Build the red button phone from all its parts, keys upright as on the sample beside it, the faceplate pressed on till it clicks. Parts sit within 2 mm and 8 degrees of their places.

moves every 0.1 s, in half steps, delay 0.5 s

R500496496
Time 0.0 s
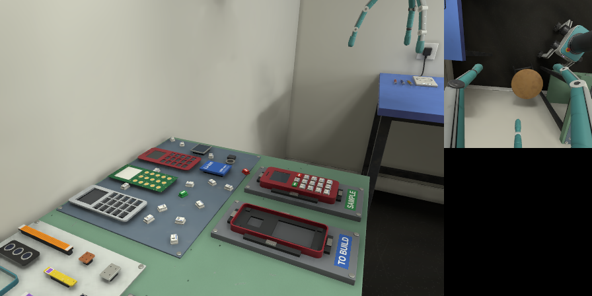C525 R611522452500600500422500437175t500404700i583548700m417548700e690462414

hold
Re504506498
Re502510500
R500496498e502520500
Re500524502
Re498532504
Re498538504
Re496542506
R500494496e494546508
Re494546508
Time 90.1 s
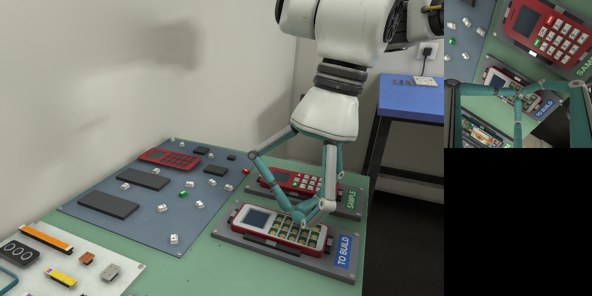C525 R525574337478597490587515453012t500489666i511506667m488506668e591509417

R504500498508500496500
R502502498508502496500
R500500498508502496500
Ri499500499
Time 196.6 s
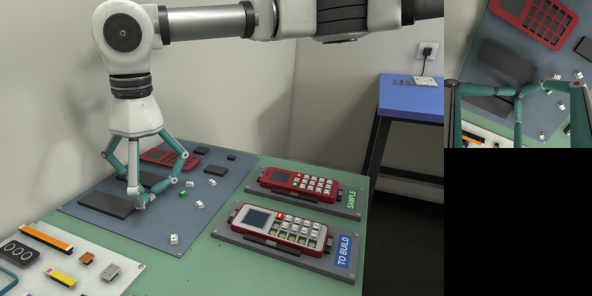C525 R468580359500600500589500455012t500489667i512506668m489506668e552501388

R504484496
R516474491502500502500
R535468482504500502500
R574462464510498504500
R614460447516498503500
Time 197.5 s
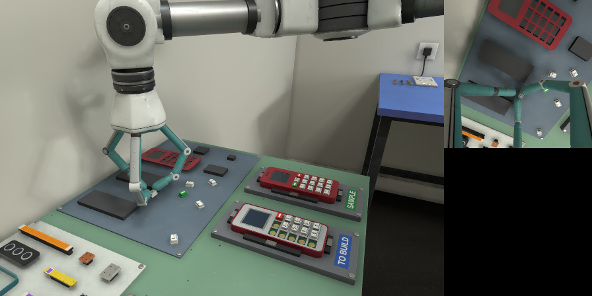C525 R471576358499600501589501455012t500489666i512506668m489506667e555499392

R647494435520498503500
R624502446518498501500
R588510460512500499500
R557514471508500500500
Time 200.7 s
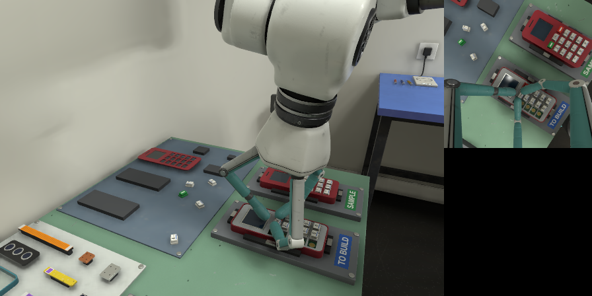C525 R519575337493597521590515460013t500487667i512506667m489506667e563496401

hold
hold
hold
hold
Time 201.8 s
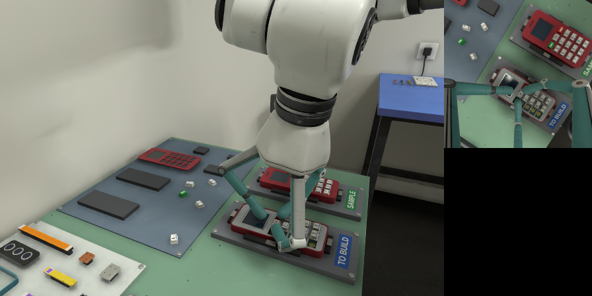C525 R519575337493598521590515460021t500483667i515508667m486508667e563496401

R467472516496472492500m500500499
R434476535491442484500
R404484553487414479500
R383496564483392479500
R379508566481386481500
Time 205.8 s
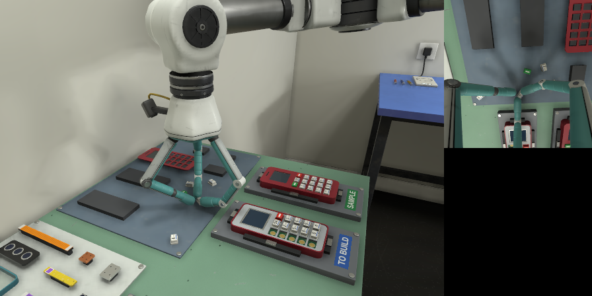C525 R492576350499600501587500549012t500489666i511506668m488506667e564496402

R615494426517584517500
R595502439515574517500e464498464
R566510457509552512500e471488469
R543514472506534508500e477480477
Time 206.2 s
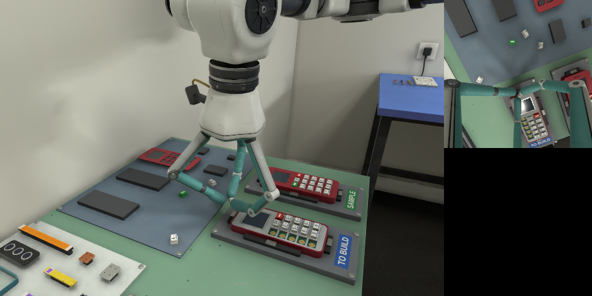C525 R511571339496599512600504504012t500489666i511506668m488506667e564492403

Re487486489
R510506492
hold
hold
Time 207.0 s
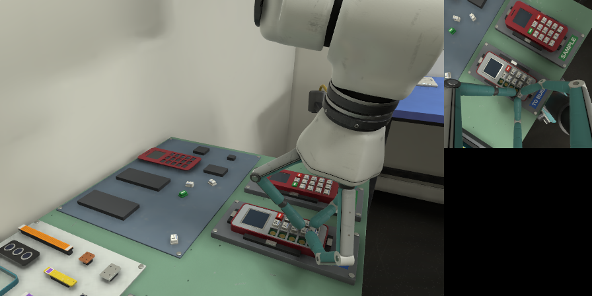C525 R529572328494597524590516459012t500489666i511506668m488506667e557490395

hold
R500508496500498500500
R500516496
R500518496500496498500
R500514496
R500508494
R502504494500500500500
R502502492498500502500
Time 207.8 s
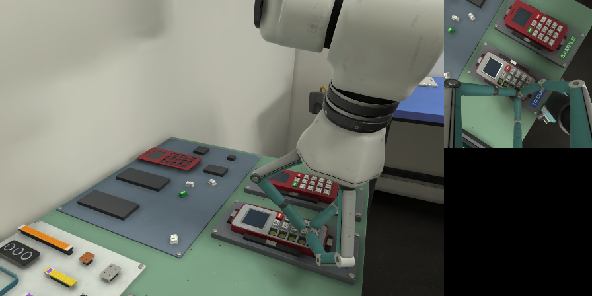C525 R529573328494597524590516459012t500489666i511506668m488506667e557491395

R504500492496500502500
R502500494494500504500
R500502496492500504500
hold
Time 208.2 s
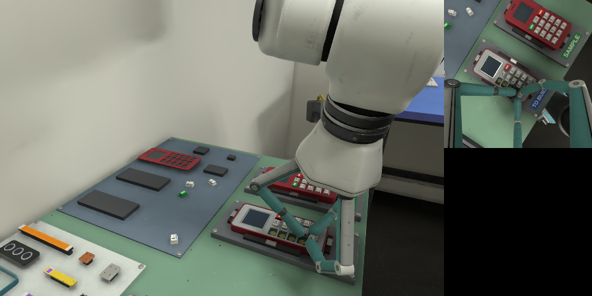C525 R529575328494597524591515460012t500489666i512506668m488506667e557492395

R500500498
R500500498498500500500t500499500i499500499m500501500
Rt500496501i501502500m498502500
Rt500494501i503502500m497503500
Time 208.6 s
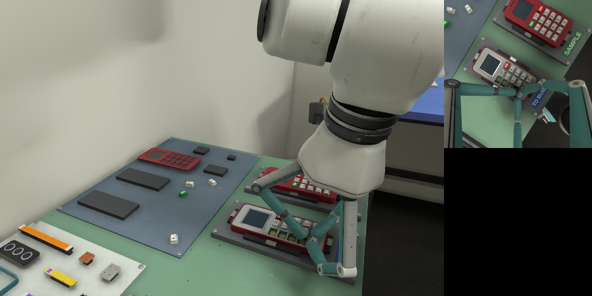C525 R529575327492598521590516460012t500489666i512506668m489506667e558493396

hold
Ri503502500
hold
R500498498
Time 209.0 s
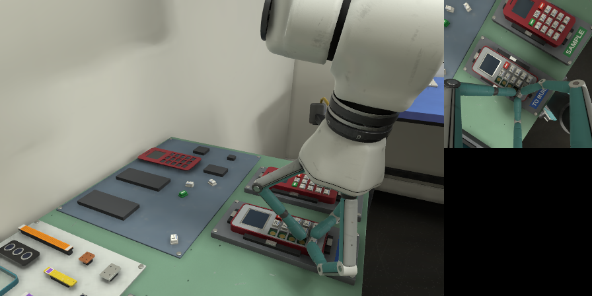C525 R529575327492598519590515460013t500488667i512506667m488506667e559493397

hold
Ri500500501
Ri499500500
hold
hold
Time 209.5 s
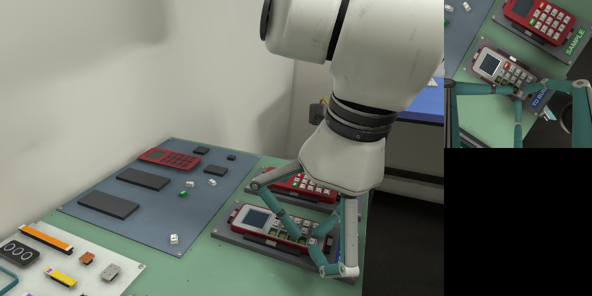C525 R529575327492598519590515460022t500483668i515509667m486509667e559493397

hold
R500492496
R498486498
R488478509498506502500
R475476523496518502500
R446476553490542504500
R420480580486568507500
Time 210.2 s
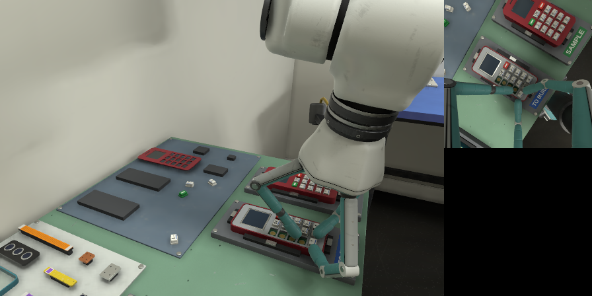C525 R529575327492598519590515460021t500483668i515509667m486509667e559493397

R401486599482586509500
R391492609480596509500
R389498613482598507500
R387502615482600505500
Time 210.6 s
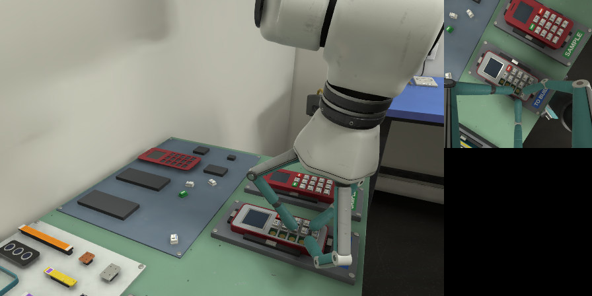C525 R526572330493598518587515452021t500483668i515509667m486509667e561492400

R387508613484600503500
R389514611484598503500
R403518599486590501500
R420522582490578500500
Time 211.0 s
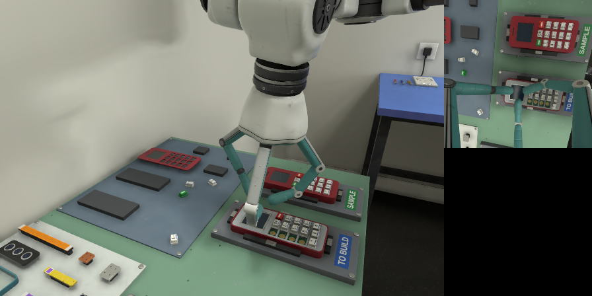C525 R511571345496599511554511417021t500483668i515509667m486509667e569495406

R443522557494556500500
R464520534496534500500
R481514517
hold
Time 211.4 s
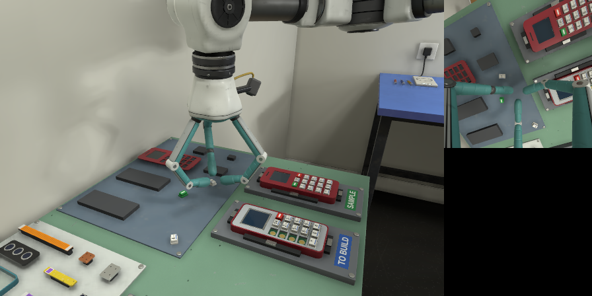C525 R492573364500600502499502400021t500483668i515509667m486509667e570499407

hold
R500500498502502500500
hold
hold
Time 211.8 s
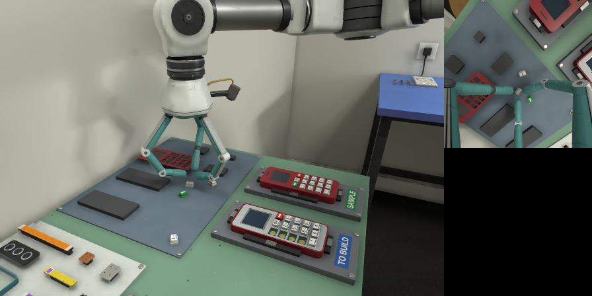C525 R486576370500600499480499402021t500483668i515509667m486509667e568501405

hold
hold
hold
R502508498
R502516498
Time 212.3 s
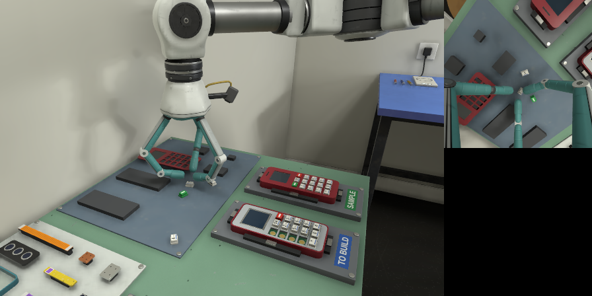C525 R486577370500600500479500402021t500483668i515509667m486509667e568502405

R502518500
R502514500t500503500i498498500m502499500
R500508498t500505500i496497500m504498500
R500504496t500505500
R500500494t500504500i496498500m504498500
Rt500501499i498499499m501499499
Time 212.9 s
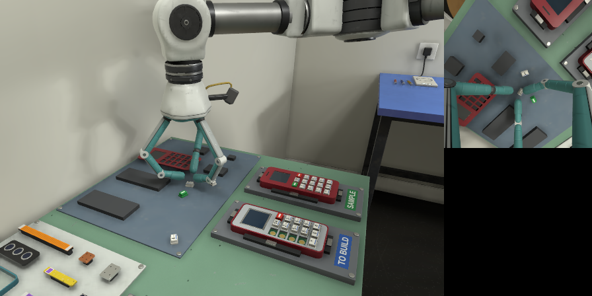C525 R486578370500600500479500402021t500483668i515509667m486509667e568502405

hold
hold
hold
R500492498
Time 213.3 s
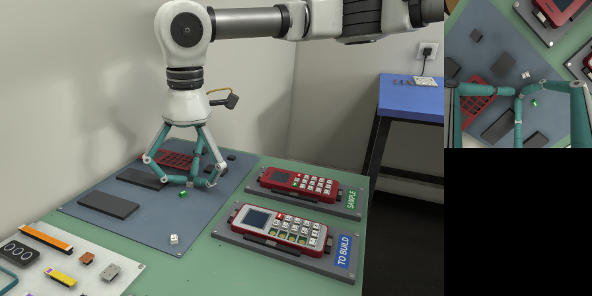C525 R486580370500600500479500402013t500488668i512506667m489507667e569503405

R502484496500498500500
R509476488502492502500
R523470475504482502500
R548466448508458502500
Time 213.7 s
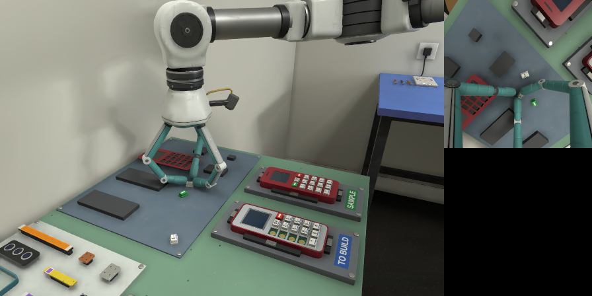C525 R486580370500600500479500402012t500489667i511506667m488506667e569503405

R571464425512432499500
R590468404516414499500
R599472393520404497500e496462502
R603478391520402495500e484462491
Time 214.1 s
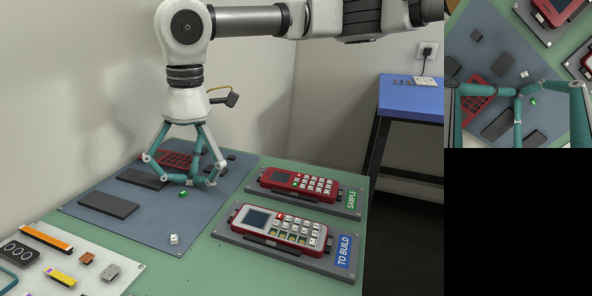C525 R487578369500600500481500402012t500489667i511506667m488506667e569502405

R605482389522402491500
R607488389522402489500
R605492391521404487500
R594500403519412485500
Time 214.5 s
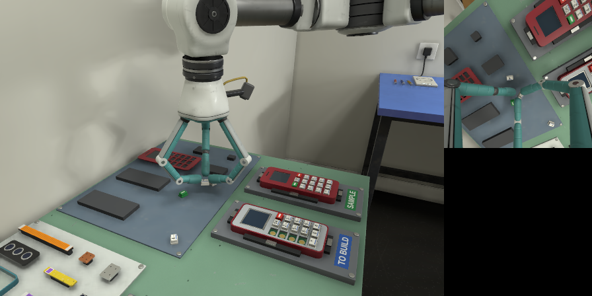C525 R497573359498600506514506401012t500489667i511506667m488506667e570497407

R578506418517426485500
R555512443514448489500
R534514462508468494500
R519510479504484496500
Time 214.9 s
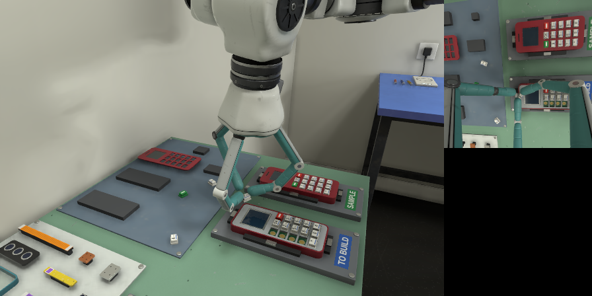C525 R513570343495599516562516423012t500489667i511506667m488506667e565492403

R508506490
hold
hold
hold
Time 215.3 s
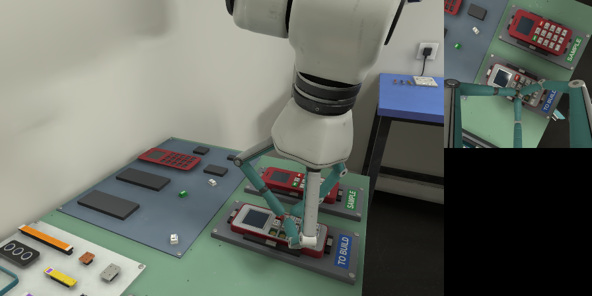C525 R525571331494597523587517454012t500489667i511506667m488506667e558490397

hold
hold
hold
hold
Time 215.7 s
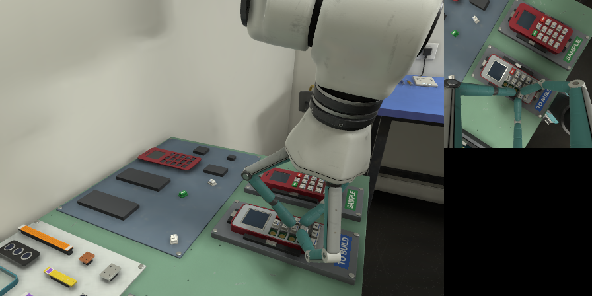C525 R526572329494597524590516458012t500489667i511506667m488506667e557490396

hold
R498506498500504502500
R498514498500508502500
R498516498500508502500
R500514498
R500508496
R502504494
R502500492498500500500
R502500492496500502500
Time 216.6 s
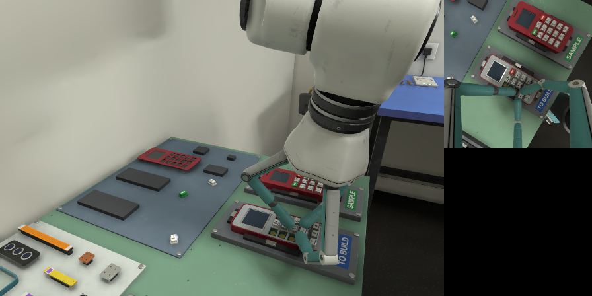C525 R526574330494597524588516456012t500489667i511506667m488506667e557491396

R502500494492500502500
R502502496492500504500
hold
R500500498496500502500
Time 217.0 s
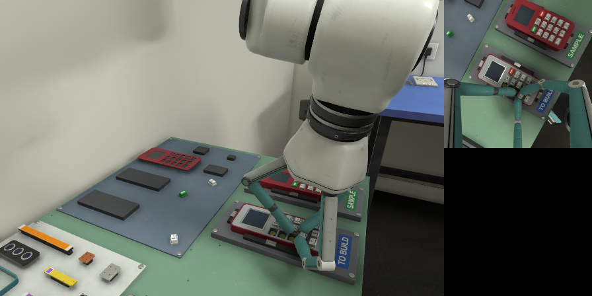C525 R526575329494597524588517455012t500489667i511505667m488506667e557492395

Rt500499500i500501500m501500500
Rt500496501i502502500m499502501
Rt500495501i503503500m497502501
hold
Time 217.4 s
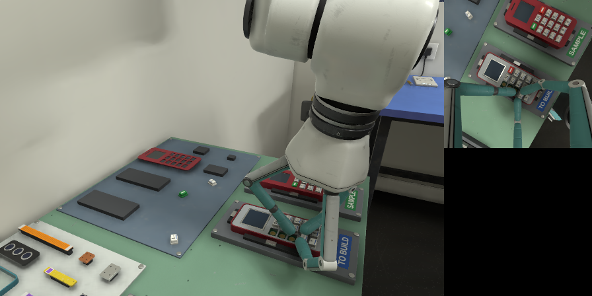C525 R526575329492598520588516454012t500489667i511505667m488506667e559493397

Rt500498500m498501500
hold
hold
hold
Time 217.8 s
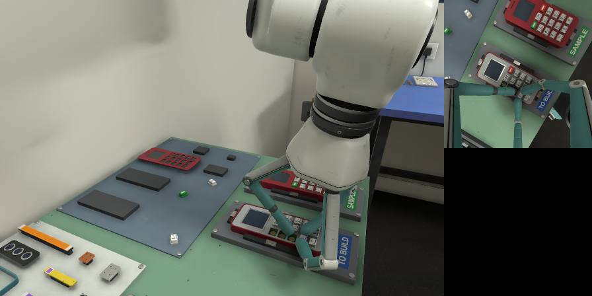C525 R526575329492598519587516454019t500484667i514508667m486508668e560493398

hold
R500492496
R498486496500498500500
R486478499500494498500
R468474500498488496500
R432476503494474492500
R398480507491458488500
R370488510487446487500
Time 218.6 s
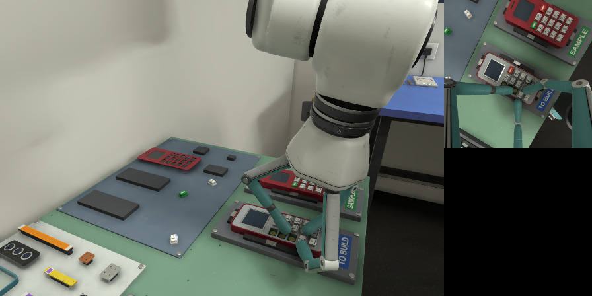C525 R526575329492598519587516454021t500483667i514508667m485508668e560493398

R358494511485440487500
R354504511485438487500
R358510511485438489500
R374518510486444493500
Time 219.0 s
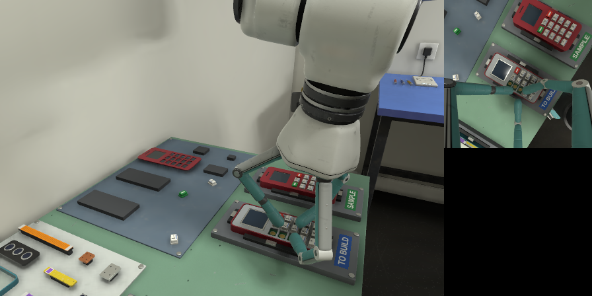C525 R520572329493598517591513461021t500483667i514508667m485508668e559491398

R394522507486452495500
R426524506490464498500
R454522502494476500500
R478516499
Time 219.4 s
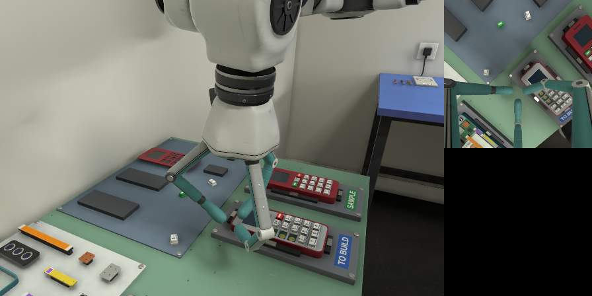C525 R497571330498600507600502494021t500483667i514508667m485508668e555492393

hold
hold
hold
hold
